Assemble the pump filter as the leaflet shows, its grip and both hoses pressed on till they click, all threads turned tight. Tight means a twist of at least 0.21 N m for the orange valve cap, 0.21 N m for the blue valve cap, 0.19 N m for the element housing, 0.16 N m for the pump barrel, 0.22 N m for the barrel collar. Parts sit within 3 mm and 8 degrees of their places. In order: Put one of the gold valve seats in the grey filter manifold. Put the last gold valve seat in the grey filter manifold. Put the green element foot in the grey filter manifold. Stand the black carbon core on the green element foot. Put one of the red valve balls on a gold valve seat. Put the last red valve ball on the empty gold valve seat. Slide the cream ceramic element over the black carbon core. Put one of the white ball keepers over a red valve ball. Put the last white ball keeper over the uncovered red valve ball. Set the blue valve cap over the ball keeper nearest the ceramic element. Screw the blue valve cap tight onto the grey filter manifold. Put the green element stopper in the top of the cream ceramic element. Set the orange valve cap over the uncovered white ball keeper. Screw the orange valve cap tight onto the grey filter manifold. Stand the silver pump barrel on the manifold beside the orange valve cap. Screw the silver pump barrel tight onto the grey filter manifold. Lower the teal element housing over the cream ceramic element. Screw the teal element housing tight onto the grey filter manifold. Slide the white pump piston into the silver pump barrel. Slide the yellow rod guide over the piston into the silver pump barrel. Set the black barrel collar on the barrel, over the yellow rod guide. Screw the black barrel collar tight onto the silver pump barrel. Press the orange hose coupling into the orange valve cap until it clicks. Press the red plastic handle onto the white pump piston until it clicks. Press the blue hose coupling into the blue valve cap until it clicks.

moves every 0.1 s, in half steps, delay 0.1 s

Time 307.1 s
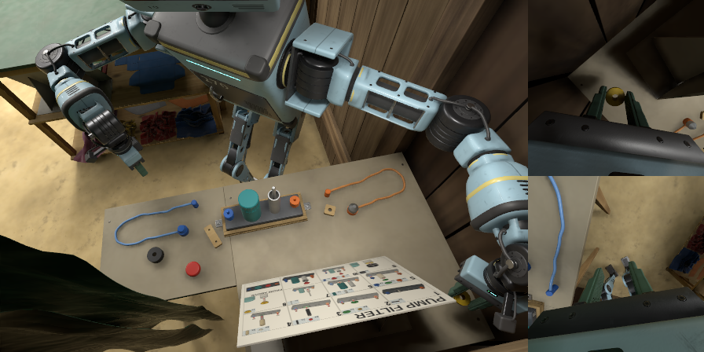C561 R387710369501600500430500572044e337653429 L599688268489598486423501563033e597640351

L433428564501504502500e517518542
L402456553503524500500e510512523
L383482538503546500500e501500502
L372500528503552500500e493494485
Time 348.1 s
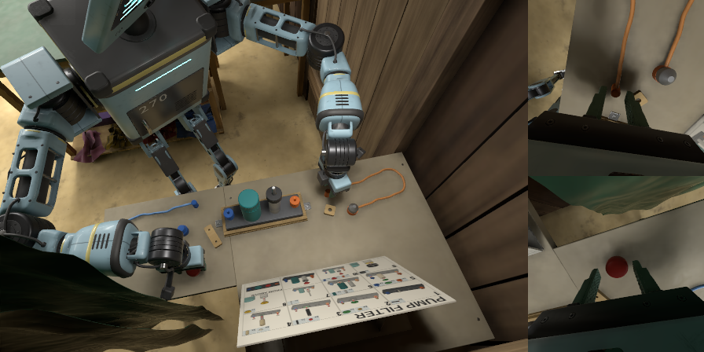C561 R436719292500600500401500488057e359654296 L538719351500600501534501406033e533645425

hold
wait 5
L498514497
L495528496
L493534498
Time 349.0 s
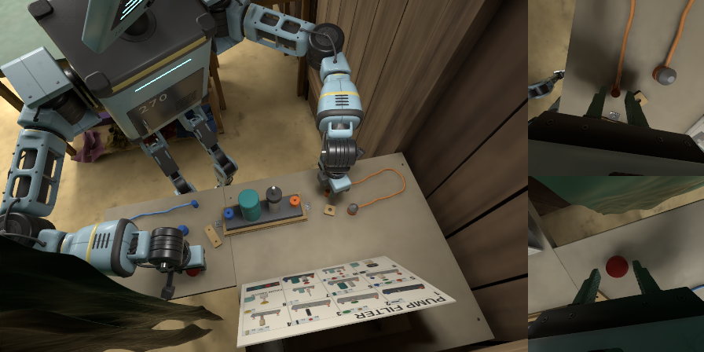C561 R436719292500600500401500488057e359654296 L538720351500600501534501406033e533646424

L499528498
L500518500
hold
hold
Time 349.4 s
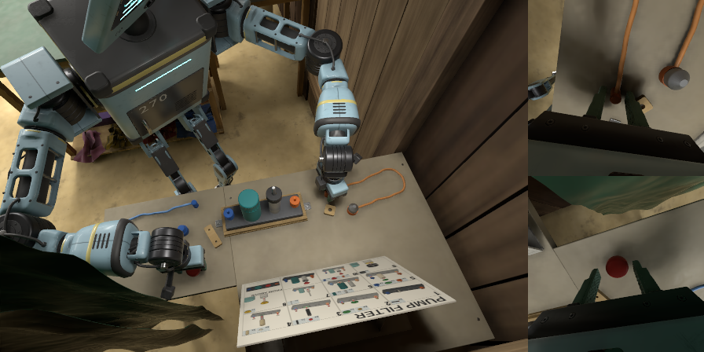C561 R436719292500600500401500488057e359654296 L537726350500600501534501406033e532649423

L500500500500500500476
hold
hold
hold
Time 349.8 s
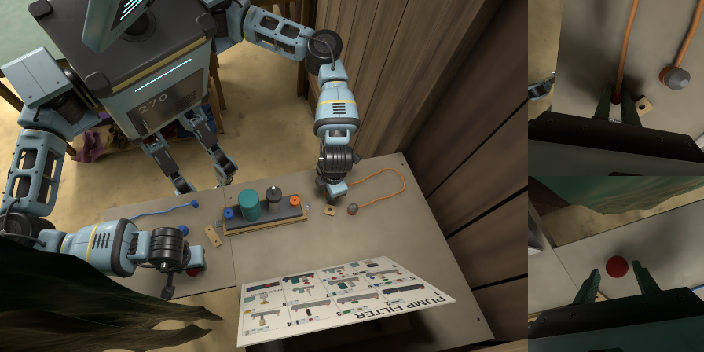C561 R436719292500600500401500488057e359654296 L537726350500600501534501406018e532649423

L500498500
L500484500
L497464500
L485444494500498500500
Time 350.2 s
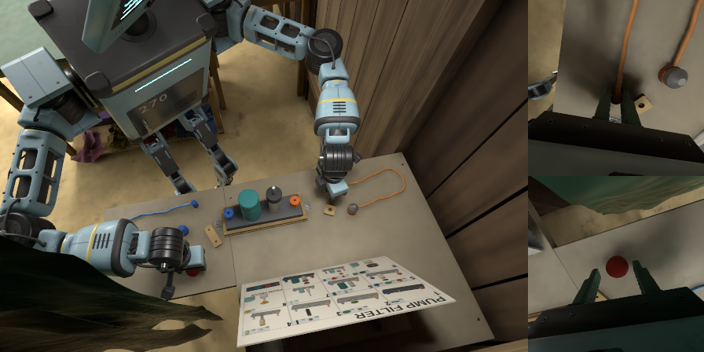C561 R436719292500600500401500488057e359654296 L537723350500600501534501406017e532649424

L471436489500500500500
L455436481500508500500
L443442478500516500500
L436450473500520500500e488468474
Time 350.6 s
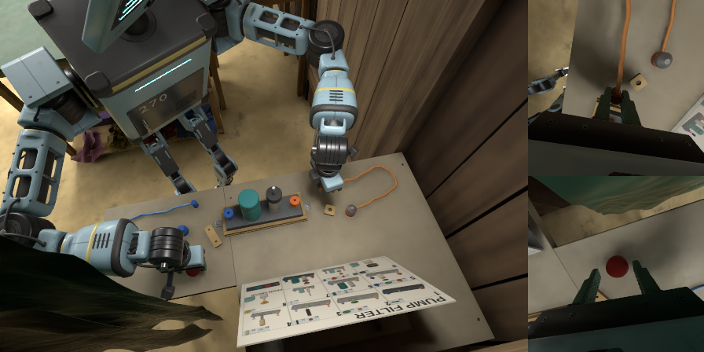C561 R436719292500600500401500488057e359654296 L530710347500600500530500405017e532642423

Re502496499 L434456473500520500500
L432462471500518500500
R500500500 L434470473500518500500
L451492479
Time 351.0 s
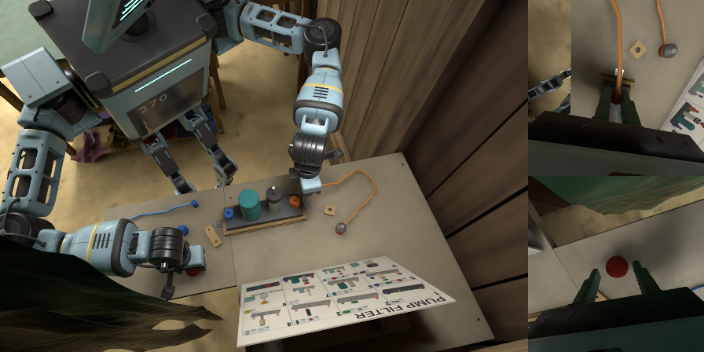C561 R436719292500600500401500488057e359654296 L515701341500600500516500401017e529636417

L471510489
R500500500 L489512496
hold
hold
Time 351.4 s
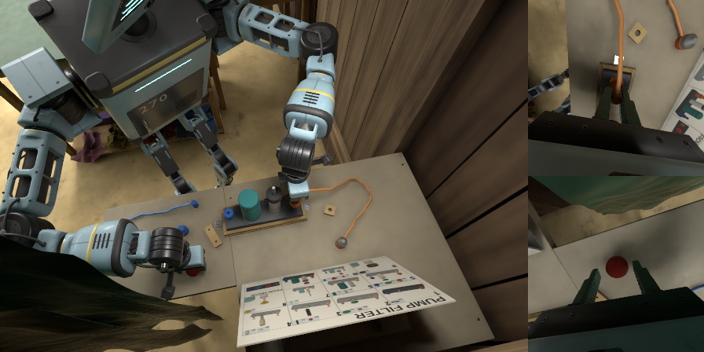C561 R436719292500600500401500488057e359654296 L510702339500600500513500401017e527637413

hold
hold
hold
hold
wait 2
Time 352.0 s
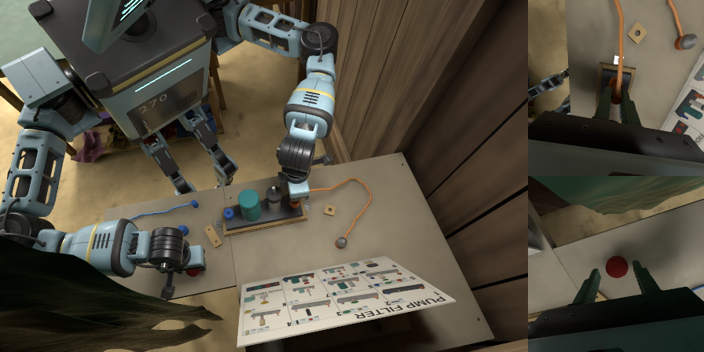C561 R436719292500600500401500488057e359654296 L510702339500600500513500401017e527637413

hold
hold
hold
L500504500
L499506498
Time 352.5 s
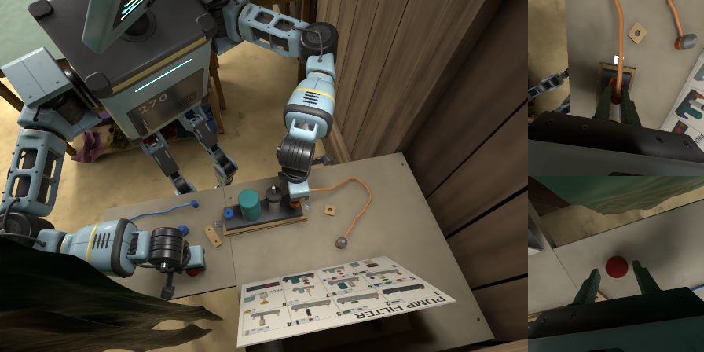C561 R436719292500600500401500488057e359654296 L510702339500600500513500401017e527637413

L499510498
L500512500
L500514500
L500512500
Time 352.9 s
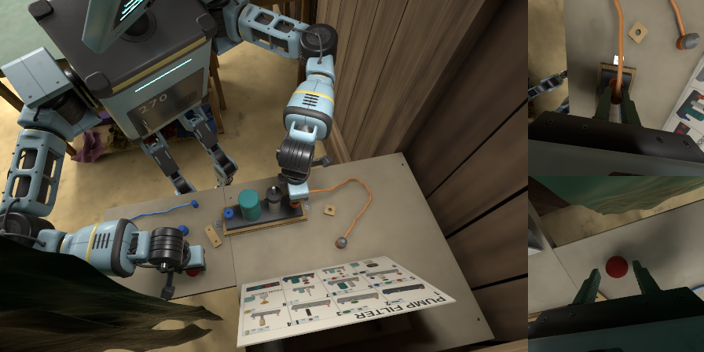C561 R436719292500600500401500488057e359654296 L510704339500600500513500401017e527638413

hold
hold
hold
L500506500
L500510500
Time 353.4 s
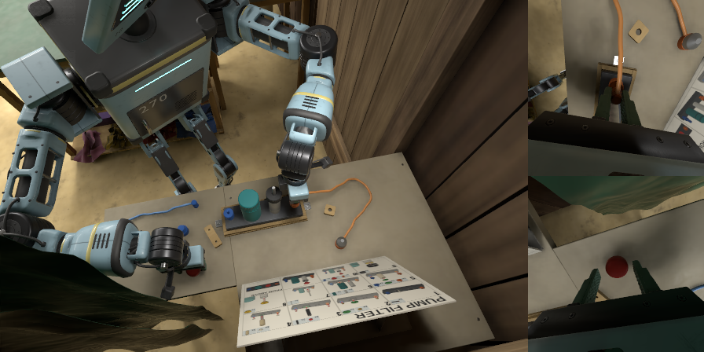C561 R436719292500600500401500488057e359654296 L510705339500600500513500401017e527638413

L500514500
L500518500
L500520500
L500518500
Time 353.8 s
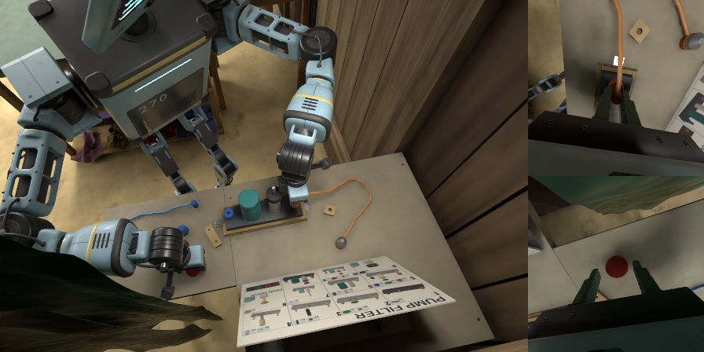C561 R436719292500600500401500488057e359654296 L510707339500600500513500401017e527639413

L500522500
L500526500501502502500
hold
hold
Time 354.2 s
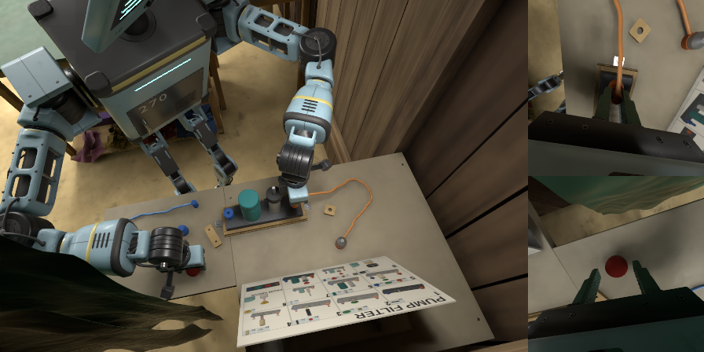C561 R436719292500600500401500488057e359654296 L510708339500600500513500401017e526640412

L500512500500500500500
L500506500
L500502500
L500498500
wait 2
